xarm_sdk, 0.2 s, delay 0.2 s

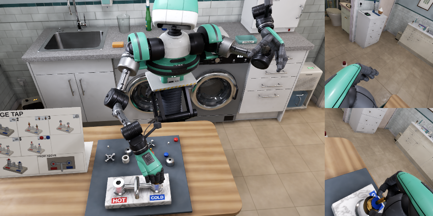R 655 -281 114, -4 8 -100, 94 34 -1, 20, tips 15 22 124, 15 71 125, 6 43 74, -10 40 66, -22 39 60. L 525 191 480, 43 -65 -63, -72 -67 19, 96, tips 15 12 123, 21 -106 124, 4 -106 125, -13 -107 122, -28 -104 102. Base. Camera 1210 -414 923, -75 22 -63, 28 96 -1
right.set_servo_cartesian([655.3, -281.3, 113.6, -179.5, -4.8, 109.8])
right.set_gripper_position(174)
right.move_thumb(15.1, 22.3, 123.9)
right.move_index(15.4, 70.8, 125.1)
right.move_middle(6.1, 43.3, 73.8)
right.move_ring(-9.9, 40.4, 65.5)
right.move_little(-21.6, 39.3, 59.8)
left.set_servo_cartesian([525.3, 191.4, 480.4, 163.1, -48.9, -34.4])
left.set_gripper_position(850)
left.move_thumb(15.0, 12.0, 123.1)
left.move_index(21.1, -105.6, 124.2)
left.move_middle(4.0, -106.2, 125.3)
left.move_ring(-12.6, -106.9, 121.5)
left.move_little(-28.1, -104.4, 102.2)
base.move(0.0, 0.0, 0.0)

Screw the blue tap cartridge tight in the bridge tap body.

right.set_servo_cartesian([653.1, -281.5, 112.0, -179.4, -4.8, 117.3])
right.set_gripper_position(123)
right.move_thumb(15.1, 26.3, 123.9)
right.move_index(15.4, 66.7, 125.1)
right.move_middle(6.0, 43.1, 74.2)
right.move_ring(-9.9, 40.3, 65.6)
right.move_little(-20.9, 39.0, 59.3)
left.set_servo_cartesian([525.3, 191.5, 480.3, 163.1, -48.9, -34.4])
